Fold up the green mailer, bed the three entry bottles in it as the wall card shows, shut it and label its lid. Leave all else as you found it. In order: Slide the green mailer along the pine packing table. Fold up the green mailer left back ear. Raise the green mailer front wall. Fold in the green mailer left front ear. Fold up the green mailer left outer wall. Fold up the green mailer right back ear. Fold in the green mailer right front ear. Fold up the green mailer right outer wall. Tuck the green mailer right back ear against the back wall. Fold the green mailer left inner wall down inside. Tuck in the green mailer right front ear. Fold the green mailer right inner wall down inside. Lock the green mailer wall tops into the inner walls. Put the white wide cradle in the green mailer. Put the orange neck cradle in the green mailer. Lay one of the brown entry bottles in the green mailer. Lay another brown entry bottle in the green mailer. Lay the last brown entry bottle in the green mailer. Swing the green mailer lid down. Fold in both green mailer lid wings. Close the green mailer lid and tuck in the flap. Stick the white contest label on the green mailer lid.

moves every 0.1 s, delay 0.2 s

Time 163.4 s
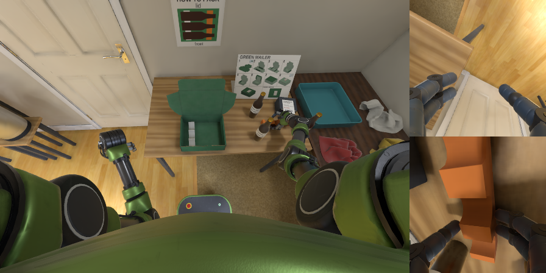C564 R620719387475592531498532405040t500471646i512528647m488528647e593638290 L399688319502596529411515457058t500538646i512463647m488463647e455654235

Rt500513495i500490497m500491497
Rt500516495i500487497m500488497
Ri500488497
Rt500514496i500486497m500486497
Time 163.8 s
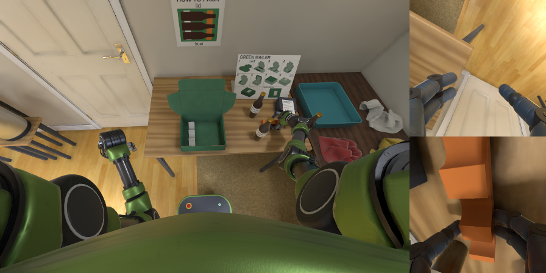C564 R620719387475592531498532405037t500474644i512528647m488528646e593638290 L399688319502596529411515457058t500538646i512463647m488463647e455654235

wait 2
R502492498
R502479494
R502464489
R502455488500498499500
